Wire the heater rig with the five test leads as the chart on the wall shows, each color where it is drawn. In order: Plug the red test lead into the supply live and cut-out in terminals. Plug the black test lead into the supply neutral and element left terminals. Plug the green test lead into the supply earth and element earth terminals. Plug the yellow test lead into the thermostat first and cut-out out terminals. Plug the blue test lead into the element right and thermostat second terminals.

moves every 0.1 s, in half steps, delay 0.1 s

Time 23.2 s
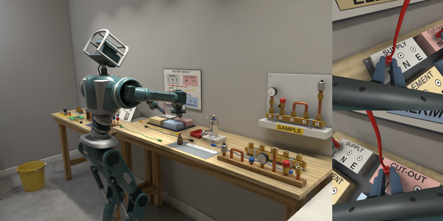C512 R518628775512566574599498486012e514570662 L488625811575566502503500400012e375571799

R501526496 L496528499
R501530496493500502500 L496532499499500507500
R500536494 L494536500
R501540493 L493538499498500509500
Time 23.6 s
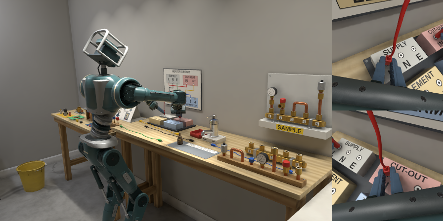C512 R518628775512566574599498485012e514570662 L488626811576565502503500400012e376571798

R501544493490500502500 L493538499
R501548493 L493544499498502511500
R499546492 L490548499
R501550490489502504500 L490554499
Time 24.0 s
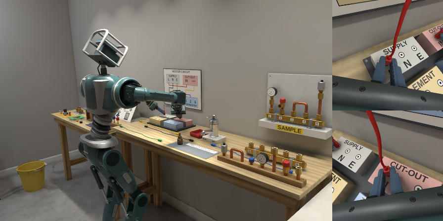C512 R518629775512566574599498485012e513571663 L488626811576565502503500400012e376572798

R501556490486500504500 L490558499498500514500
R501560490 L489564498
R505508504499500502500 L505508504499500502500
hold
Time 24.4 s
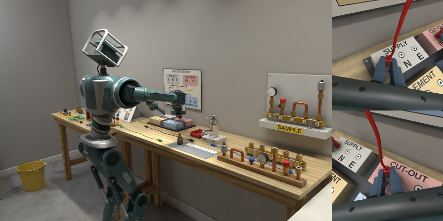C512 R518629775512566575599499486012e514572662 L488626812577564502503500400012e375572798

hold
R503508505 L505508504
hold
hold
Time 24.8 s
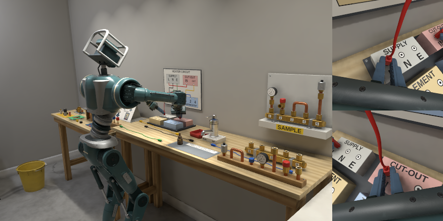C512 R518629775511566574599499486012e514571662 L488626812576565502503499400012e375572798

hold
hold
hold
R505506504501500498510 L505506504501500498510
R505504504501500498514 L505506504501500498514
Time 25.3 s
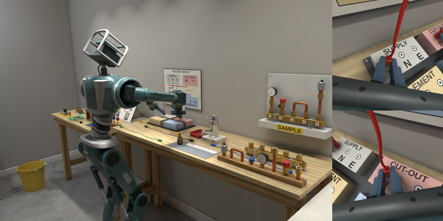C512 R518629775511566574599499486012e514571662 L488626812576565501502499400012e375572798

R503504505500502500500
L500500500500500500500
R498498499500500500500
R500498497 L497496500
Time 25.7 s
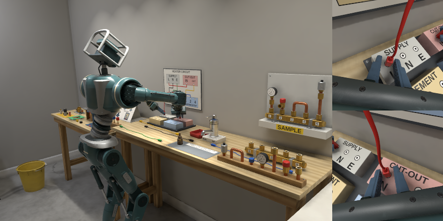C512 R518630775512566574599499485026e513572662 L489626812576565502502500400026e376572798

R501482487498498499500 L490482499500500503500
R498462472494498498500 L479464497503502505500
R498444453485494495500 L467446492508506515500
R497440439476490495500e517432462 L461440484512510523500
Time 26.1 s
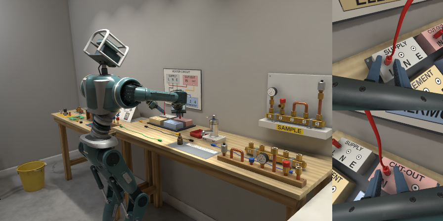C512 R518624771512568572599497486026e516566657 L486621812574567502501501400026e372567800

R501446432470488492500e513430466 L462446480512512529500
R502458433467486492500 L466458478512514532500
R504466432467486492500 L468466475515514532500
R506470426467486492500 L470470471515514532500
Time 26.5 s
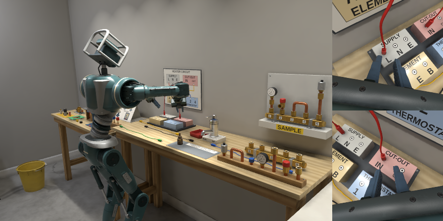C512 R519613757511581557599489497026e518554651 L478610807558581503491510401026e371558800

R507474422467486492500 L468474470513514530500
R507480419468486491500 L471480467512514532500
R510486416468488491500 L472486465514514533500
R512490415467488492500 L473488464515514532500e531462492
